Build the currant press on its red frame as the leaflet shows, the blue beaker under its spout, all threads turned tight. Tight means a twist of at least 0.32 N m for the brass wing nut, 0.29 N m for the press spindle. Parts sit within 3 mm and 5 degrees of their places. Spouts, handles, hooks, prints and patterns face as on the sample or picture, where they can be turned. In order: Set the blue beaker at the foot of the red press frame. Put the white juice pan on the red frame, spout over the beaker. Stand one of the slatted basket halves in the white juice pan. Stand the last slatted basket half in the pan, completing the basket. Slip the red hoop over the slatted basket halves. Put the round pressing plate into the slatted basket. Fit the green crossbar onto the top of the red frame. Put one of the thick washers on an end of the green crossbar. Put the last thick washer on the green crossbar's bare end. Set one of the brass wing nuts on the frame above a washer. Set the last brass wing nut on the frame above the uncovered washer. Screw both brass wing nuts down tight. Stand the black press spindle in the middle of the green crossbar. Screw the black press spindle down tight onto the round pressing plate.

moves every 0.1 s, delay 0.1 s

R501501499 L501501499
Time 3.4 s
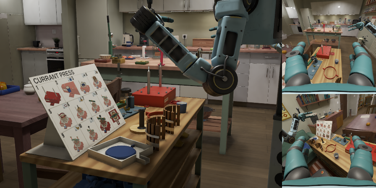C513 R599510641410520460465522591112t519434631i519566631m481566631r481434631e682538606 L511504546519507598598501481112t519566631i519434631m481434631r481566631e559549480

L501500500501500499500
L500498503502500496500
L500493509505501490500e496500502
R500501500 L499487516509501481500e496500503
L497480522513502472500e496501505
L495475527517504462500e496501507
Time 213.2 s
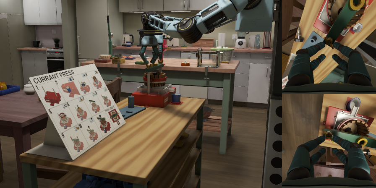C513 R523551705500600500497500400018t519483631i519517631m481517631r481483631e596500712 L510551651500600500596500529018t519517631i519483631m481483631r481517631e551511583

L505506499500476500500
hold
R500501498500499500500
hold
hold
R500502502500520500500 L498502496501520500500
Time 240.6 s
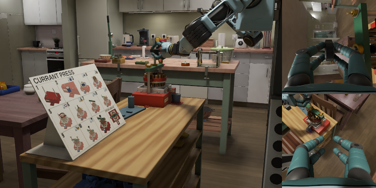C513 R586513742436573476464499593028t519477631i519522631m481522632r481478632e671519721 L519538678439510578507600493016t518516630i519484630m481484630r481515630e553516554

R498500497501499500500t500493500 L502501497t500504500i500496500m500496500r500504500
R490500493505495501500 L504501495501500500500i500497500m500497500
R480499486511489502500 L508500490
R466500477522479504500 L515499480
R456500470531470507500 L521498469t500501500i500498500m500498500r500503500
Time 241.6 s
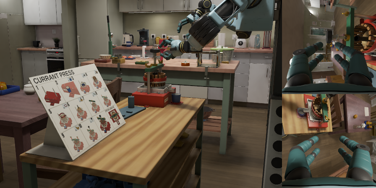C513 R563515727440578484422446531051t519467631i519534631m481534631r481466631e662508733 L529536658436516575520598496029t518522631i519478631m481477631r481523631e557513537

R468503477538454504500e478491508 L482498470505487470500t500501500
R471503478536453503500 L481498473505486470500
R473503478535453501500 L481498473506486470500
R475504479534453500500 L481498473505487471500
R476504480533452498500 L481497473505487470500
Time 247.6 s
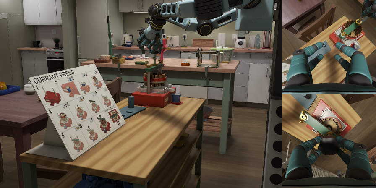C513 R518539680500600500480500598034t519475630i519525631m481525631r481475631e588503690 L505532624469579553587501549031t518524631i519477631m481477631r481523631e557491520

R499501498500567500500
R499501498500567500500
R499501499500567500500
R499501498500563500500
R500501498500544500500
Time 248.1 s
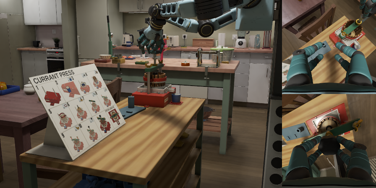C513 R518539680500600500575500566034t519475630i519525631m481525631r481475631e588506685 L505532624469579553587500549031t518524631i519477631m481477631r481523631e557490520

R500501498500522500500
Rt499519493i501469487m501469487r501530487
Rt499515496i501476491m501475491r501524491
Rt499516495i501474490m501474490r501525490
Rt500513497i500478493m500478493r500521493
R499500498500498500500t500505499i500492498m500492498r500508498
R499500498500496500500t500499500i500501500m500501500r500499500
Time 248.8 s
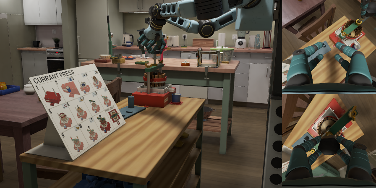C513 R518539680500600500591500542034t519475630i519526631m481525631r481475631e589507683 L505532624469579553587500549031t518524631i519477631m481477631r481523631e557490520

R499500498500493500500t500497500i500503500m500503500r500497500
R499501498500487500500t500495500i500505500m500505500r500496500
R499501498500469500500t499493500i500507500m500507500r500493500
R499501499500451500500m500507500e505501526
R499501499500438500500i500503500m500504500r500496500
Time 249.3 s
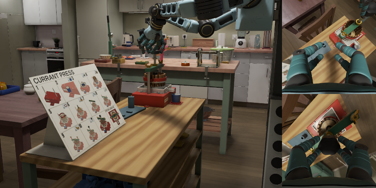C513 R518539680500600500581500558045t519470631i519531631m481530631r481470631e588506684 L505532624469579553587501549031t518524631i519477631m481477631r481523631e557490520

R499501499500433500500m500501500
R499501498500432500500
R499500498500432500500
R500500498499432500500
R500501498499432499500
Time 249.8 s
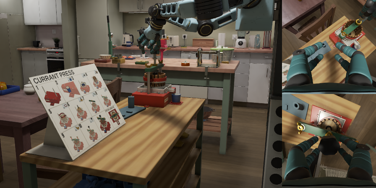C513 R518539680500600501494499600051t518466631i519534631m481534631r481466631e588504689 L505532624469579553587501549031t518524631i519477631m481477631r481523631e557491520

R499501499500432499500e506495527
R499501499500432500500
R499500499499432500500
R499501498499432500500
R499501498500433500500
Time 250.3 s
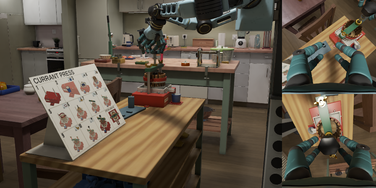C513 R518539680500600500410500544051t518466631i519534631m481534631r481466631e588500694 L505532624469579553587500549031t518524631i519477631m481477631r481523631e557491520

R499501498500433500500
R499501498500432500500
R499501498500432499500
R499501498500432500500
R499500498500432500500
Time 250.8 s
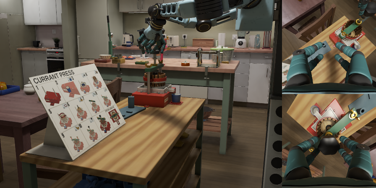C513 R518539680500600500417500444051t518466631i519534631m481534631r481466631e587497697 L505532624469579553587501549031t518524631i519477631m481477631r481523631e557491520

R500501498500432500500
R499501498500432500500
R499501499500432500500e507493522
R499501499500432500500
R499501499500432500500
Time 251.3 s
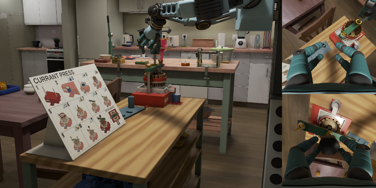C513 R518539680500600500508500400051t518466631i519534631m481534631r481466631e587494700 L505532624469579553587501549031t518524631i519477631m481477631r481523631e557491520

R500501498500432500500
R499501498500432500500
R499500498500432500500
R499500498500432500500
R499501498500436500500
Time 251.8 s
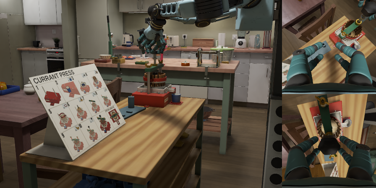C513 R518539680500600500591500458051t518466631i519534631m481534631r481466631e587491701 L505532624469579553587500549031t518524631i519477631m481477631r481523631e557490520

R499501498500456500500
R499501499500478500500
hold
hold
hold
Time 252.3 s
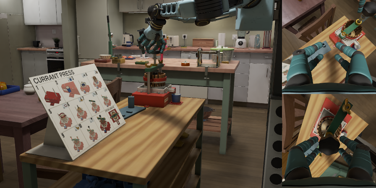C513 R518539680500600500598500518051t518466631i519534631m481534631r481466631e587490702 L505532624469579553587501549031t518524631i519477631m481477631r481523631e557490520

R499501498500502500500t500505500i500495500m500495500r500505500
R499501498500504500500
R499501498500507500500i500495500m500495500r500505500
R499501498500513500500t500504500i500495500m500495500r500505500
R499501498500531500500t500504500i500495500m500495500r500505500
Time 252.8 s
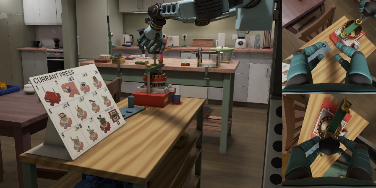C513 R518539680500600500599500512042t518471631i519529631m481529631r481471631e587490702 L505532624469579553587501549031t518524631i519477631m481477631r481523631e557490520

R499501498501550500500t500504500i500500501m500495500r500505500
R499501498501562500500t500504499i500493498m500492498r500507498e509506515
R499502498500567500500t500513496i500479493m500479493r500520493
R500502498500568500500t500521493i500466486m500467486r500532487
R500501498500568500500t500522492i500465484m500465484r500534485
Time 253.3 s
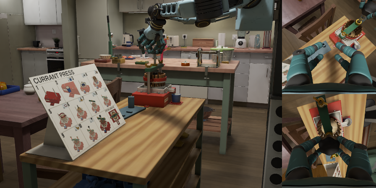C513 R518539680499600500577500436036t518474630i519527631m481526631r481475631e587491701 L505532624469579553587500549031t518524631i519477631m481477631r481523631e557490520

R499501498500568500500i500466485m500466485
R499501498500568500500
R500501498500568500500
R500501498500568500500
R500501498500568500500e508508513
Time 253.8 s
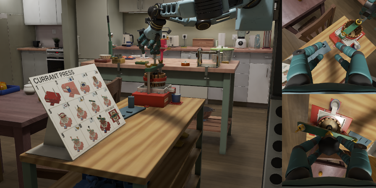C513 R518540680500600501482501402035t519475630i519526630m481525631r481475631e587495699 L505532624469579553587501549031t518524631i519477631m481477631r481523631e557490520

R499501498500568500500
R499501498499569500500
R499501498499569500500
R499501498500568500500
R499501498500568500500
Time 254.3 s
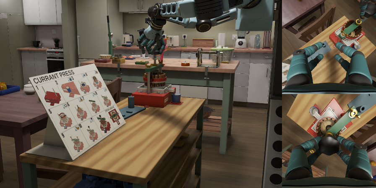C513 R518540680500600500405500467035t519475630i519526630m481525631r481475631e587498697 L505532624469579553587501549031t518524631i519477631m481477631r481523631e557490520

R499501498500568500500
R499501498500568500500
R499501498500568500500
R499501498500568500500
R499501498500568500500e508511507
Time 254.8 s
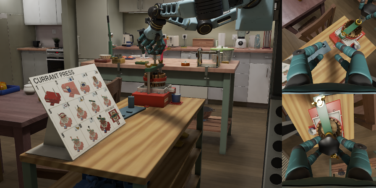C513 R518540680500600500425500566035t519474630i519526630m481525631r481475631e588501693 L505532624469579553587501549031t518524631i519477631m481477631r481523631e557490520

R499501498500568500500
R499501498500568500500
R499501498500568500500
R499501498500569500500
R499501498500569500500
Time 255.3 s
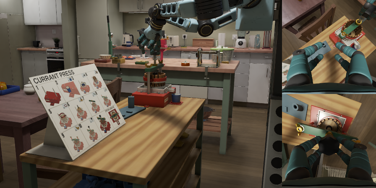C513 R518541680500600499520501598035t519475630i519526630m481525631r481475631e588505689 L505532624469579553587501549031t518524631i519477631m481477631r481523631e557490520

R499501498501568500500e506511502
R499501498501564500500
R499501498500545500500
hold
hold
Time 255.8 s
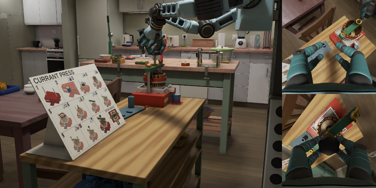C513 R518541680500600500590501544035t519475630i519526630m481525631r481475631e589507684 L505532624469579553587500549031t518524631i519477631m481477631r481523631e557491520

Rt499516496i501474491m501475491r501525491
Rt499517495i501472490m501474490r501527490
Rt500514496i501477492m501478492r501522492
R499500499500498500500t500505499i500492498m500492498r500508498
R499500499500496500500t500499500i500501500m500501500r500499500
R499500499500493500500t500497500i500503500m500503500r500497500
R499500499500488500500t500495500i500504500m500504500r500496500
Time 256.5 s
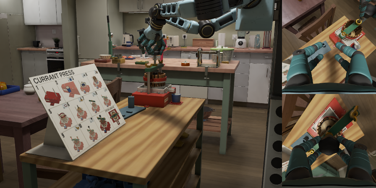C513 R518541680500600500590501544038t519473630i519527631m481526631r481474631e589508684 L505532624469579553587500549031t518524631i519477631m481477631r481523631e557491520

R499501498500470500500t500493500i500505500m500507500r500493500
R499501498500451500500t500495500
R499501498500437500500m500504500r500496500
R499500498500433500500r500499500
R500501498500432500500e505497528
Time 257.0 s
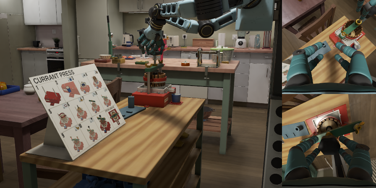C513 R518541680500600500555500584050t519466630i519533631m481533631r481467631e589506686 L505532624469579553587501549031t518524631i519477631m481477631r481523631e557491520

R500501498500432500500
R499501498500432500500
R499501499500432499500
R499501498499432500500
R499501498499432500500
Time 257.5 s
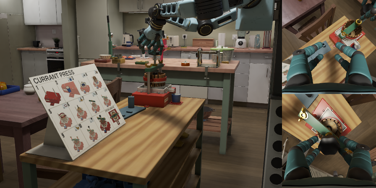C513 R518541680500600501454500589051t519466630i519533631m481534631r481467631e588503692 L505532624469579553587501549031t518524631i519477631m481477631r481523631e557490520

R499500498499432500500
R499500498500432500500
R499501499500432500500
R499501498500432500500
R499501498500432500500
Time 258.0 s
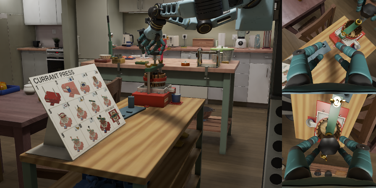C513 R518541680500600500400500503051t519466630i519533631m481534631r481467631e588500695 L505532624469579553587501549031t518524631i519477631m481477631r481523631e557490520

R499501498500433500500e506494524
R499501498500432500500
R500501499500432499500
R500501499500432499500
R499501498500432500500
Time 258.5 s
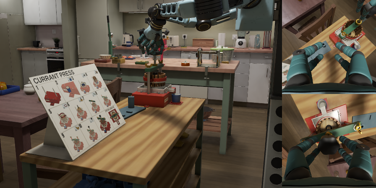C513 R518541680500600500448500415051t519466630i519533631m481534631r481467631e587496699 L505532624469579553587501549031t518524631i519477631m481477631r481523631e557491520

R499500498500432500500
R499501498500432500500
R499501499500432500500
R499501498500432500500
R499501498500432500500
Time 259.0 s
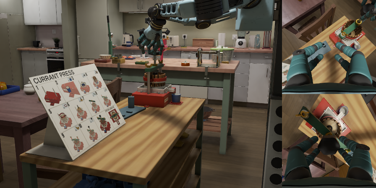C513 R518541680500600500549500413051t519466630i519533631m481534631r481467631e587493700 L505532624469579553587501549031t518524631i519477631m481477631r481523631e557491520

R499501498500432500500
R499500498500432500500
R499500498500436500500e509494521
R499501498500456500500
R499501499500478500500
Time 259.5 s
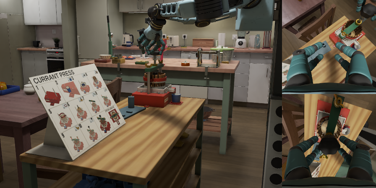C513 R518541680500600500600500498051t519466630i519533631m481534631r481467631e587491701 L505532624469579553587501549031t518524631i519477631m481477631r481523631e557491520

hold
hold
hold
R499501498500502500500t499505500i500495500m500495500r500505500
R499501498500504500500t499505500
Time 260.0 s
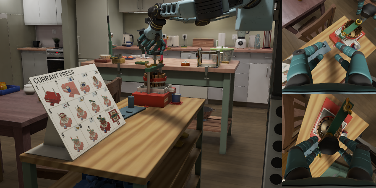C513 R518541680500600500598500518050t519466630i519533631m481534631r481467631e587490702 L505532624469579553587501549031t518524631i519477631m481477631r481523631e557490520

R499501498500508500500t500504500r500505500
R500501498500513500500t500504500i500495500m500495500r500505500
R500501498500530500500t500504500m500495500r500505500
R499501498500549500500t500504501i500501500r500505500
R499502498500563500500t500503500i500494499m500494499r500506499
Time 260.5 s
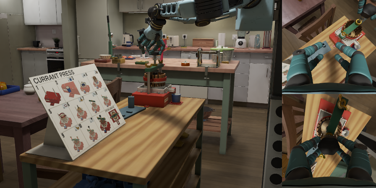C513 R518541680500600500600500492039t518472631i519527631m481528631r481473631e587490702 L505532624469579553587501549031t518524631i519477631m481477631r481523631e557490520

R499502498500567500500t500512497i500480494m500481494r500519494
R500502498500568500500t500520493i500467487m500468487r500531487
R499501498500568500500t500522492i500465485m500466485r500534485
R499501498500568499500
R499501498500568499500
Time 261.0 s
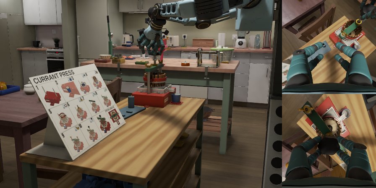C513 R518541680500600500544500410034t519475630i519525631m481525630r481475631e587494700 L505532624469579553587500549031t518524631i519477631m481477631r481523631e557490520

R499501498500568500500r500533485e508507513
R499501498500569500500
R499501498500568500500
R499501498500568500500
R499501498500568500500
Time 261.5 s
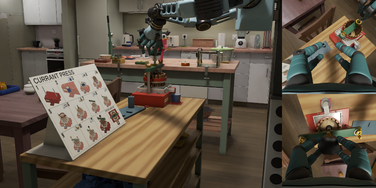C513 R518542680500600500443500418034t519475630i519525631m481525630r481475631e587496698 L505532624469579553587501549031t518524631i519477631m481477631r481523631e557491520

R499501498500568500500
R499501498500568500500
R499501498500568500500
R499501498500569500500
R499501498500569500500
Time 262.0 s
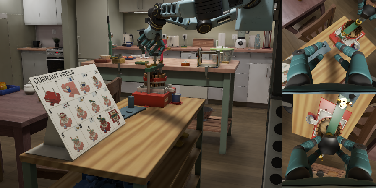C513 R518542680500600500400500508034t519475630i519525631m481525630r481475631e588500695 L505532624469579553587501549031t518524631i519477631m481477631r481523631e557491520

R499501498500568500500e508510509
R499501498500568500500
R499501498500568500500
R499501498500568500500
R499501498500568500500
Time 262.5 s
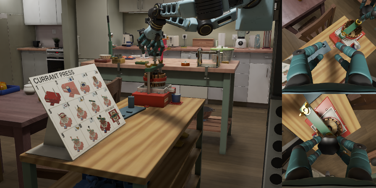C513 R518542680500600500459500591034t519475630i519525631m481525630r481475631e588503692 L505532624469579553587501549031t518524631i519477631m481477631r481523631e557490520

R499501498500568500500
R499501498500568500500
R499501498500568500500
R499501498500568500500e507511503
R499501498501565500500
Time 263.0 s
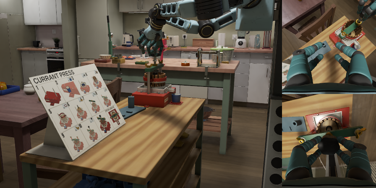C513 R518543680500600499559501581034t519475630i519525631m481525630r481475631e589507687 L505532624469579553587501549031t518524631i519477631m481477631r481523631e557491520

R499501498501545500500
R499501498500523500500
Rt499518493i501470487m501472488r501530487
Rt499514495i501476491m501478492r501524491
Rt499515495i501474490m501476491r501526490
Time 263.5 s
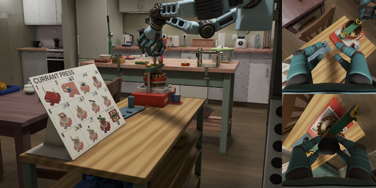C513 R518543680500600500591500542035t519474630i519525631m481525630r481475631e589508684 L505532624469579553587501549031t518524631i519477631m481477631r481523631e557491520

R499500498500499500500t500513497i501479493m501480494r501521493
R499500498500498500500t500505499i500493498m500493498r500507498
R499501499500496500500t500499500i500501500m500501500r500499500
R499501499500493500500t500497500i500503500m500503500r500497500
R499501499500487500500t500495500i500504500m500504500r500495500
R499501499500469500500t500493500i500506500m500507500r500493500
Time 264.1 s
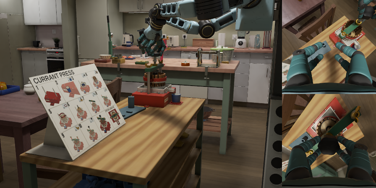C513 R518543680500600500588500547040t519472630i519528631m481527631r481472631e589508684 L505532624469579554587500549031t518524631i519477631m481477631r481523631e557491520

R499501498500450500500m500507500r500494500
R499501498500438500500t499497500m500504500r500497500
R499501498500433500500t499500500
R499500498500432500500t500500501e505497528
R500501498500432500500t500500501
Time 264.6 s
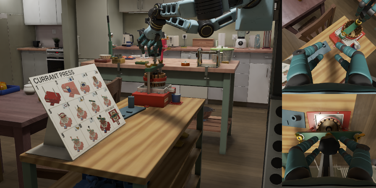C513 R518543680500600500526500597051t518466630i519533631m481534631r481467631e589506687 L505532624469579553587501549031t518524631i519477631m481477631r481523631e557491520

R499501498499432500500
R499501498499432500500
R499501498499432500500
R499501499500432500500
R499501498500432500500
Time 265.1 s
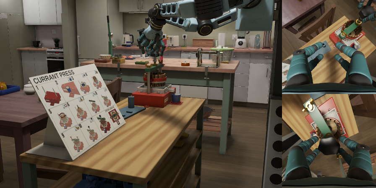C513 R518543680500600500428500570051t519466631i519533631m481534631r481467631e588503693 L505532624469579553587501549031t518524631i519477631m481477631r481523631e557491520

R499500499500433500500
R499501498500433499500
R499501498500432499500
R499501498500432500500e507494524
R500501499500432500500
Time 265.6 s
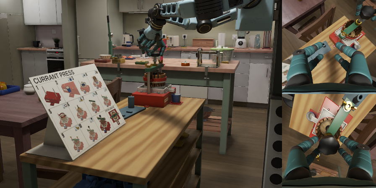C513 R518543680500600500404500472051t519466631i519533631m481534631r481467631e588500696 L505532624469579553587501549031t518524631i519477631m481477631r481523631e557491520

R500501499500432500500
R500501499500432499500
R499500498500432500500
R499501497500432500500
R499501498500432500500
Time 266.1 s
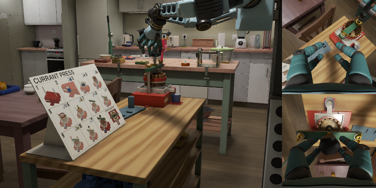C513 R518543680500600500477500403051t519466631i519533631m481534631r481467631e588496699 L505532624469579553587501549031t518524631i519477631m481477631r481523631e557490520

R499501499500432500500
R499501499500432500500
R499501498500432500500
R499501498500432500500
R499500498500432500500
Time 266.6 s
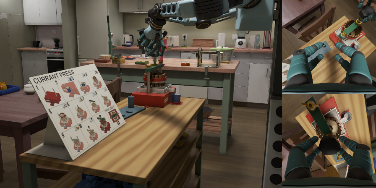C513 R518543680499600500573500432051t519466631i519533631m481534631r481467631e587494701 L505532624469579553587501549031t518524631i519477631m481477631r481523631e557490520

R499501498500432500500
R499501498500436500500e507494520
R499501499500456500500
R499501499500478500500
hold
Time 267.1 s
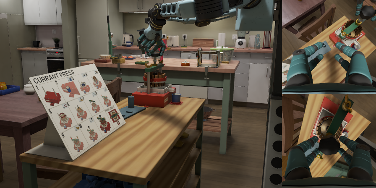C513 R518543680500600500599500515051t519466631i519533631m481534631r481467631e587491702 L505532624469579553587500549031t518524631i519477631m481477631r481523631e557491520

hold
hold
R499501498500502500500t500505500i500495500m500495500r500505500
R499501498500504500500
R499501498500507500500t500505500
R500501498500513500500t500505500i500496500m500496500r500505500
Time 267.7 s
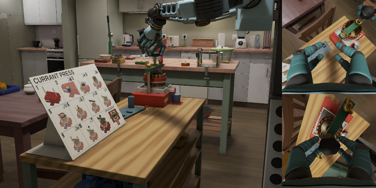C513 R518543680500600500599500516045t519470631i519531631m481531631r481470631e587491702 L505532624469579553587501549031t518524631i519477631m481477631r481523631e557491520

R500501498500531500500t500505500i500496500m500495500r500505500
R499501498500549500500t500505500i500496500
R499501498500562500500t500502499i500499500m500499500r500501500
R499502498500567499500t500510497i500486496m500486496r500514496
R499502498500568499500t500518493i500472490m500472490r500527490
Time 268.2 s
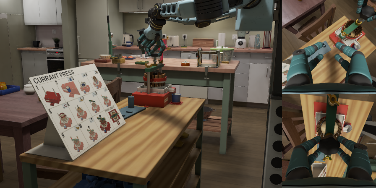C513 R518543680499600500593501463038t519474632i519528631m481528631r481473631e587492701 L505532624469579553587500549031t518524631i519477631m481477631r481523631e557491520

R499501498500568499500t500524491i500464485m500465485r500535485
R499501498501568500500
R499501498500569500500i500466485
R499501498500569500500e508507513
R499501498500568500500
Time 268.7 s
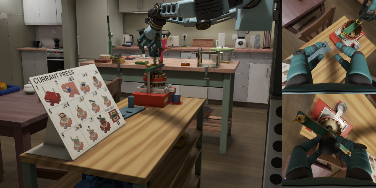C513 R518543680500600500514500401034t519476630i519526630m481525630r481476630e588496699 L505532624469579553587501549031t518524631i519477631m481477631r481523631e557491520

R499501498500568500500
R499501498500568500500
R499501498500568499500
R499501498500568499500
R499501498500568500500
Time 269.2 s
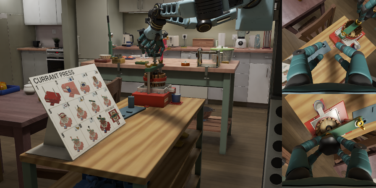C513 R518544680500600500421500439034t519476630i519526630m481525630r481476630e588498698 L505532624469579553587501549031t518524631i519477631m481477631r481523631e557490520

R499501498500568500500
R499501498500568500500
R499501498500569500500
R499501498500569500500e508510508
R498501498499568500500
